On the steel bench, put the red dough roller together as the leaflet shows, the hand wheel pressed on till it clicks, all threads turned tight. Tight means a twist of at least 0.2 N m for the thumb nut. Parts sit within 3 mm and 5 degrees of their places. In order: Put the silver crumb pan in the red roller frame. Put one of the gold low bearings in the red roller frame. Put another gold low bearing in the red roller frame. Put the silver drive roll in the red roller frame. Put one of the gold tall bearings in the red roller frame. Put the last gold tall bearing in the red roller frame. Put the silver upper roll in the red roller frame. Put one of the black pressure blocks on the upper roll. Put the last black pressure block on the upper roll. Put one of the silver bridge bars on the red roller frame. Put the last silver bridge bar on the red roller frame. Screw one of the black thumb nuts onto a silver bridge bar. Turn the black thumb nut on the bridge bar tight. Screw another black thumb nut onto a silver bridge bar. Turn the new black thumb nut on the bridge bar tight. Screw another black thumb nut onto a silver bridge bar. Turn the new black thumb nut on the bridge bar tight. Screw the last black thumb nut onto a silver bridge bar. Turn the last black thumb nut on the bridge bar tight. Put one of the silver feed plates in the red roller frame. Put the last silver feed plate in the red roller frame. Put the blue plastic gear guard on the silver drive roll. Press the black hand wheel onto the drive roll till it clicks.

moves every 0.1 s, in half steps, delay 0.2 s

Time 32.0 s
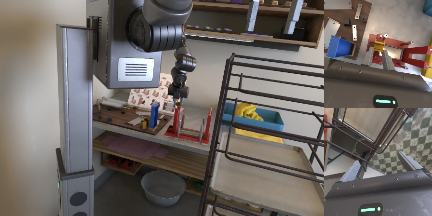C518 R570495410500600500545500411110e525428363 L537603581512587548597500475026e521500588

hold
hold
hold
hold
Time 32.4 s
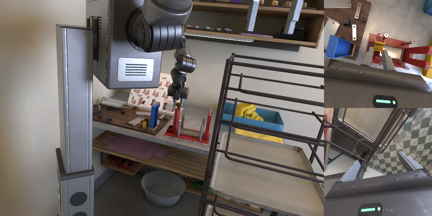C518 R570495409500600500545500411110e525428363 L537604581513587548597500475026e521500588

L500508502
L502516502
L500522500
L500522500
L500532500
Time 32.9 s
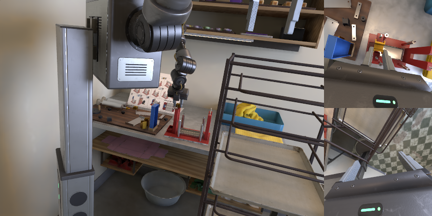C518 R570495409500600500545500411110e525428363 L537606581512587548597500475026e521502588

L500546500
L500560500e505548485
L500568500
L500568500
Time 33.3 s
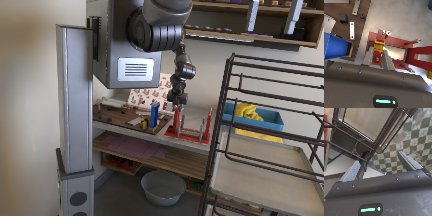C518 R570495409500600500545500411110e525428363 L537615581512587548597500475026e521509586

L500560500e491558495
L500546500e488548501
L500532500e486538505
L500516502e490522505
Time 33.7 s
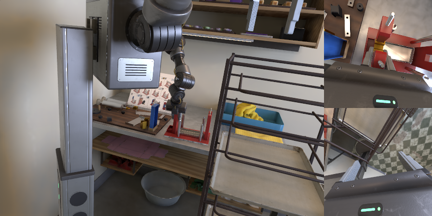C518 R570495409500600500545500411110e525428363 L537628581512587549597500475026e520520585

hold
hold
hold
hold
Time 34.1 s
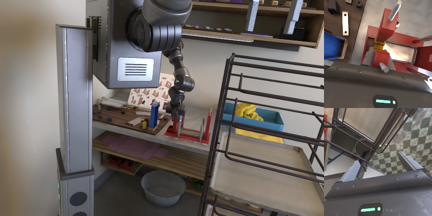C518 R570495409500600500545500411110e525428363 L537628581512587549597500475026e519522586

L500504500500500500510
hold
hold
hold
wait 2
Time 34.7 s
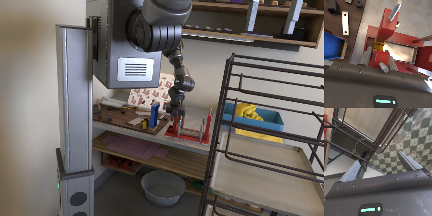C518 R570495409500600500545500411110e525428363 L537628581513587548597500475036e519522586

L500490502
L500466502
L500432502
L500404500
L498386502502500500497e509400507
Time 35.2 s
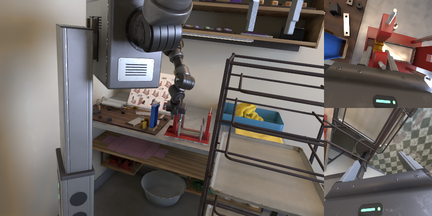C518 R570495409500600500545500411110e525428363 L538620581513586549597500474036e519518587

L495380507e511376493
L486384517e503364492
L473390533502498500500e481376510
L455410555504498500500e458406538
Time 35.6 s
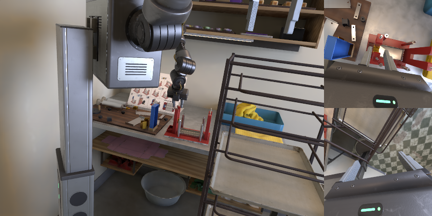C518 R570495409500600500545500411110e525428363 L537600582514586549597500474033e521495588

L439438576e438440562
L428472589502500502500
L425498594502500500500
L425520594504500500500e405528592
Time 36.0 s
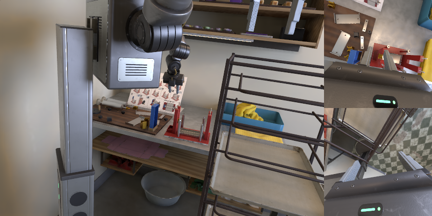C518 R570495409500600500545500411110e525428363 L524586597513585551597500475033e509482598

L428532589e396540589
L430542587504500500500e384556586
L432546585e371562579
L432552585504502500500e348576573
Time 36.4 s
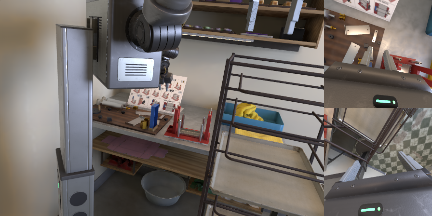C518 R570495409500600500545500411110e525428363 L510593615514584553597500475033e489489616

L434556583e329584561
L434560581504500498500e323586541
L434562581e325574523
L434560581504500498500e346554505
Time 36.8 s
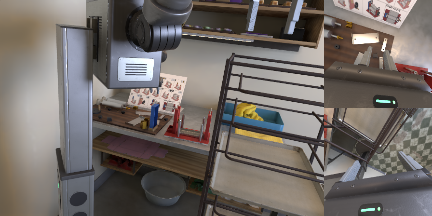C518 R570495410500600500545500411110e525428363 L497605631514583554597501474033e457505628

L436560581504502498500
L439562578504502498500
L442564580e429522489
L443564578502502498500
